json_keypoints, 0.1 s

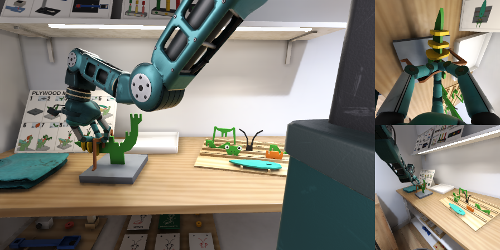R 483 362 884, 46 -18 -87, 60 -66 46, 1, tips 0 -7 151, 6 3 151, -12 7 153. Base. Camera -142 180 1073, 95 -18 -24, -19 -98 0
{"arm": {"points": [427.6, 383.6, 987.9, 476.6, 368.8, 878.8, 489.4, 354.8, 888.6], "thumb": [0.0, -6.6, 150.9], "index": [5.8, 3.4, 151.4], "middle": [-11.8, 6.8, 153.2]}, "base": [0.0, 0.0, 0.000]}

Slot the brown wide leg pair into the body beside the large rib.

{"arm": {"points": [427.5, 383.6, 983.2, 474.7, 371.0, 872.7, 491.3, 352.8, 885.4], "thumb": [0.0, 6.7, 143.4], "index": [-13.3, -8.1, 137.3], "middle": [12.7, -6.9, 136.5]}, "base": [0.1, 0.0, 0.000]}
